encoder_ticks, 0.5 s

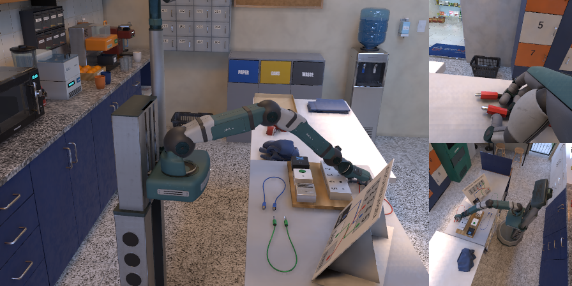R joints -23 69 62 -1 49, 776 338 -2, 15 55 -82, 97 -25 1, 10, tips 18 29 106, 18 64 108, 6 43 75. Torso joints 656. Base. Camera 380 -1381 855, -13 92 -38, 99 14 1
1790,2832,2759,2039,2604,10,18,29,106,18,64,108,6,43,75,656,0,0,2048

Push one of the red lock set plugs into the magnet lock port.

1789,2832,2760,2039,2605,1,18,34,106,19,56,108,6,44,75,655,0,0,2048
